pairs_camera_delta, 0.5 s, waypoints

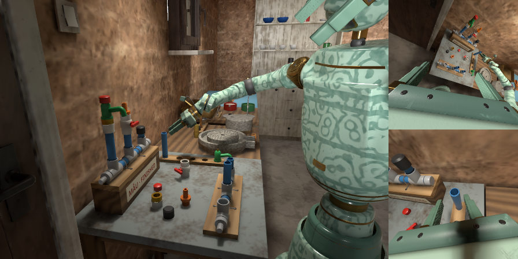R -106 4 1120, -80 60 9, -12 -31 94, 49. L 200 -181 409, -57 59 58, 12 -63 76, 110. Base. Camera 1242, -1 -95 -31

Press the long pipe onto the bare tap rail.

R: position x=-32 y=+27 z=+9 rotation rx=-0.4 ry=-0.2 rz=+0.8 | L: position x=-1 y=+0 z=+0 rotation rx=+0.0 ry=-0.1 rz=+0.0 | base forward=+0 left=+0 turn_left=+0.0
